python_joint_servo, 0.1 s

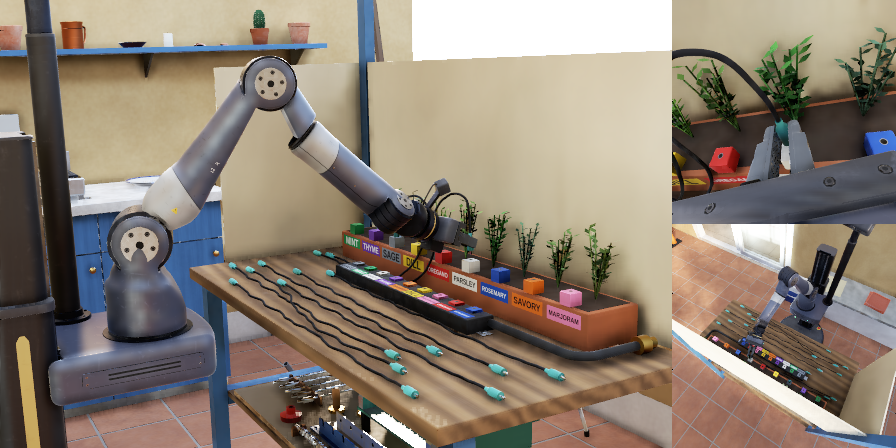R joints 16 47 86 123 29 -138, 714 -96 136, 90 16 -40, 18 -98 1, 12. Torso joints 492. Base. Camera -290 -1504 505, 44 88 -19, 89 -45 -4
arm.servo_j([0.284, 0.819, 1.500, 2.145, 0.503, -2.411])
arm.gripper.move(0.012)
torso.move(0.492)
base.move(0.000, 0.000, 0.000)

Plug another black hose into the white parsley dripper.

arm.servo_j([0.285, 0.845, 1.509, 2.220, 0.540, -2.491])
arm.gripper.move(0.000)
